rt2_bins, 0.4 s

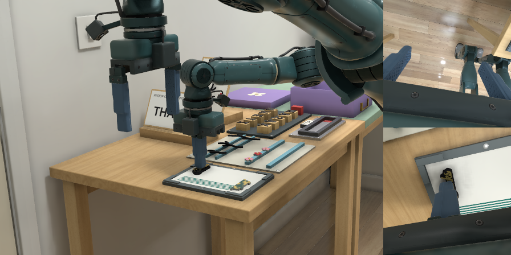R 495 29 29, 0 -1 -100, -100 -3 0, 0. L 353 369 232, 0 0 -100, 0 -100 0, 110. Base. Camera -160 984 420, 56 -79 -26, -82 -57 -4

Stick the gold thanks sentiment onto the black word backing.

0 127 126 141 128 128 130 255 128 128 128 128 128 128 0 128 128 128
